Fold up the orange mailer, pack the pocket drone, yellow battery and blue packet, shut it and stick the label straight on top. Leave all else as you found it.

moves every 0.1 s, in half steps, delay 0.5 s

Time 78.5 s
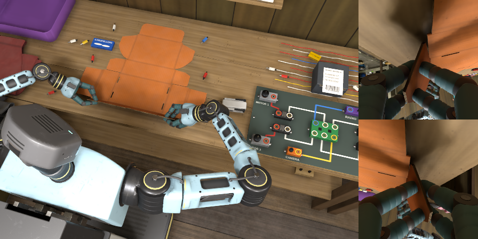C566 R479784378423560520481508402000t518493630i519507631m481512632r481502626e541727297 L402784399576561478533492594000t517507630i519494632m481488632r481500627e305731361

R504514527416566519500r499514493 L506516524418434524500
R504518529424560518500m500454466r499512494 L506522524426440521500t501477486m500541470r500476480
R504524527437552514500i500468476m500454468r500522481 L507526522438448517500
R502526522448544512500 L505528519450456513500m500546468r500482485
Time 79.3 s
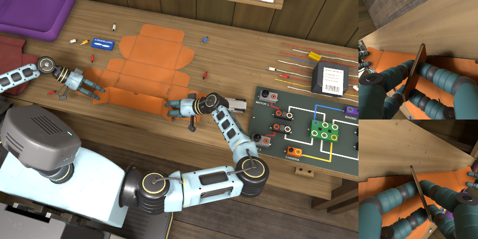C566 R480784385424561520436424489000t518495629i519507630m481518634r481505626e540726304 L405783405575562478450576541000t517503628i519492632m481483634r481493624e309730368

R498510495515496495500 L497510490517506496500
R497504486535480488500r500515487 L492504482536522490500
R494498476554462478500 L489500474557540492500
R493496469562448468500 L487496467572552496500
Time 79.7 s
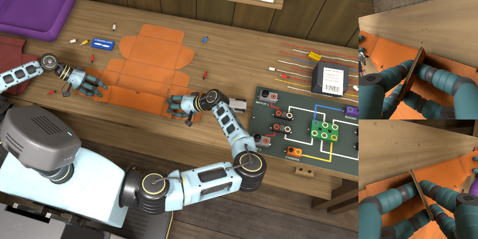C566 R480785388423561518441421516000t517495628i519507629m481521635r481509623e539727308 L406785408575562477440579515000t517502627i519491632m481479635r481489621e312731370

R494498472563438460500 L488498470576562503500
R496500477558434454500t501520488m500453469 L492500477576568510500i500541469m500545469
R498500484555430451500i500465474m500456471r500520485e501482509 L493502484573570515500m500543472
R497502486553426445500i500463472m500458473r500522484 L495502485571574521500t500483488m500540474r500480487
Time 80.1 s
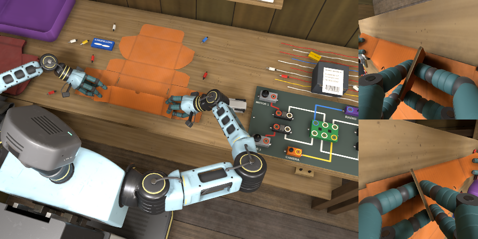C566 R480785387423562518439421508000t517495628i519508629m481520635r481509623e539727307 L406785408575562477443579524000t517501627i519490632m481479635r481490621e311730369

R494502483548418437500i500462471m500460475r500525482 L494502483574584531500m500537478r500476484
R493500480543410428500m500464478r500528479 L495502479575592540500i500543467m500534480r500473481e529484535
R493502480538410429500t499519488m500466480r500530477 L498502478570592542500i500543466m500531482r500471478
R490502481538416435500m500467481 L498500478565584538500r500470477
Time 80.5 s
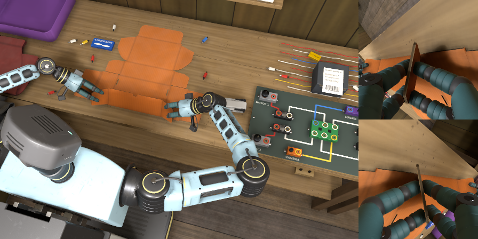C566 R480784383430569519430439462000t519498628i519510631m481515633r481503624e540725303 L404784404570569480459561568000t518500628i519488634m481485633r481496622e308729366

R492500482542430447500 L499500480562570524500
R491500484546444460500 L500498483560556512500t500480487i500541468m501531483r500470477
R492496488535462475500 L501496487544536504500
R495496492t501520487m501463478 Lt500479486i501540469m501534480
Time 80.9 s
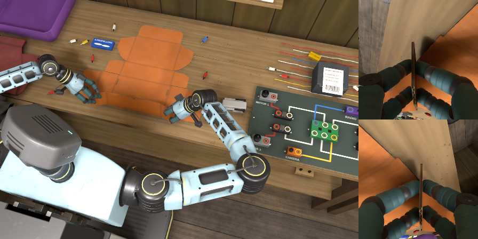C566 R479784381447584514442477422000t519497629i519510631m481510631r481498627e540722305 L402784401553583485490523597000t518501628i519489634m481490631r481503627e309727369

R497498497507492492500i500464473r500527478 Lm501535479r501473476
hold
hold
Li501540469m501535480r501473477
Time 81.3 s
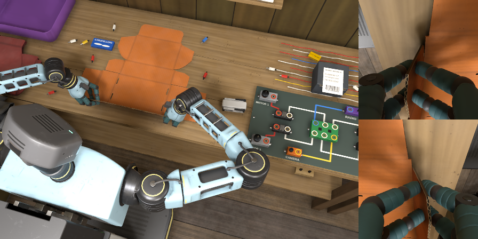C566 R479784378468593518477511403000t518497629i519509631m481513633r481502625e540721306 L402784399537593499529490595000t518502629i519491633m481487632r481498624e311725370

R499498502502484494500i501464471m501463478r501526478 L504498501504516506500
R498494512503456486500e494492532 L508494512511544511500
R494492526503426480500e487490557 L517492522513574516500i501540469m501535480r501473475
R493490536500406477500m501464479r501528475e475488581 L524490526514594520500i501540469m501535481r501472473
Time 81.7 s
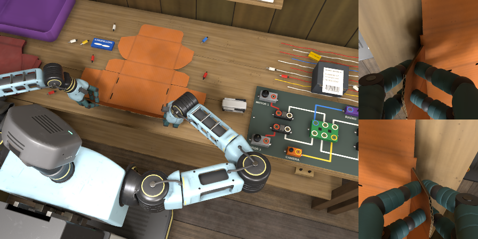C566 R479784378471593523486520403000t518497629i519509631m481513633r481503625e540721305 L402784398537593505537480591000t518502628i519490633m481487633r481497624e310725369

R487490540502396477500t500518489m501464479r501529474 L530490527512604518500
R482492536508392484500i501463472m501465479r501528475 L536490523515608510500t500481488i501541469m501534481r501471472
R475496531512392490500t500515490m501465479r501528475 L539492515515610501500i501541469m501533481r501472474
R470500527514390497500t500515491i501461472m501467480r501530474 L541496509513610494500t499483489i501542469m501532481r501471473
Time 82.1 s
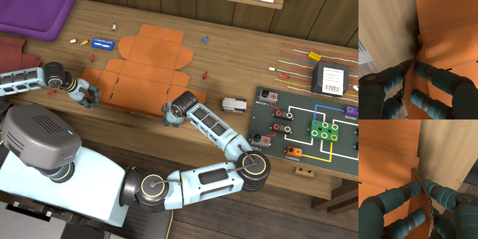C566 R478784378471593522496521402000t518498628i519510631m481513633r481503625e540720306 L402784399536593504545479587000t518501628i519490633m481487633r481497624e311725371

R465504523510392502500t499514491i501461471m501469481r501531473 L544500504508612490500i501543469m501531482r501470472
R464508516506394507500i501461472m501470483r501533472 L545504496502612490500i501543469m501531482r501469470
R464510510503402508500i501462472m501471483r501534471 L540506490497610490500i501543469m501530483r501467470e563508526
R469512503499412508500i501462472m501472484r501535470 L539508483493608491500i501542469m502529484r501466469e567504526
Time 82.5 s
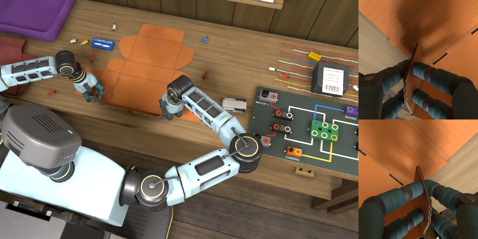C566 R476781385476597507556520420000t518500627i519512631m481511633r481499627e535719322 L407782404524597494589481541000t518499627i519488633m481488633r481499626e324725381

R475512499499428508500t500517490i501462472m501472484r501535469e470506538 L536510479488604493500i501542469m502528484r501465467
R482512495497444507500i501463473m501473485r501536468e476504529 L531512475483600494500i501542470m502529484r501465467
R490512494498462506500i501463473m501473485r501537467e485502518 L525512473484592498500i501542470m502528484r501464466
Ri501463473m501474486r501537467e493510506 L522510472488582504500i501541471m502528485r501463466
